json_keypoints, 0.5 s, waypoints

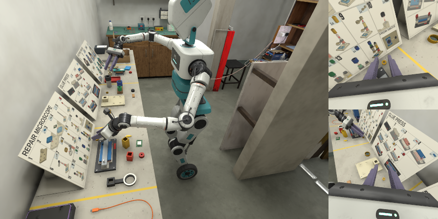R 609 -185 1045, 44 63 -64, 82 -57 0, 39. L 669 342 877, 66 -36 -66, -49 -87 0, 35. Base. Camera 462 1074 1596, -19 -77 -60, -98 20 5
{"right": {"points": [556.6, -261.2, 1121.7, 584.6, -168.4, 1045.0, 633.3, -202.0, 1045.1]}, "left": {"points": [590.4, 385.2, 956.6, 655.7, 317.8, 876.9, 682.4, 365.6, 877.2]}, "base": [0.0, 0.0, 0.000]}

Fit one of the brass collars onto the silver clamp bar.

{"right": {"points": [556.5, -261.1, 1121.9, 584.5, -168.3, 1045.3, 633.3, -201.8, 1045.3]}, "left": {"points": [592.6, 383.8, 942.1, 657.5, 316.8, 861.9, 684.1, 364.6, 862.1]}}
